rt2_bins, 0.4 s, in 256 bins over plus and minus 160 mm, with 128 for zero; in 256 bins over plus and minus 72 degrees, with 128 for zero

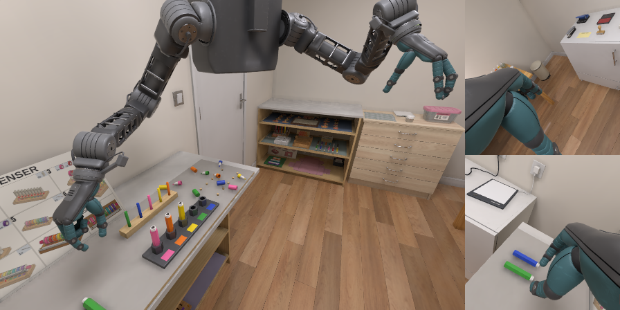R 258 -617 179, 15 10 -98, 53 -85 0, 17, tips 16 25 125, 15 69 125, 6 44 74, -10 40 66. L 543 168 477, 0 0 -100, -100 0 0, 96, tips 15 12 123, 21 -106 124, 4 -106 125, -13 -107 122. Base. Camera 749 -541 570, -75 50 -43, 56 83 -1

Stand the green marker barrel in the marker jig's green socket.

0 135 94 75 136 114 126 212 128 128 128 128 128 128 128 128 128 128 128 128 128 128 128 128 128 128 0 128 128 128 128 128 128 128 128 128 128 128 128 128 128 128
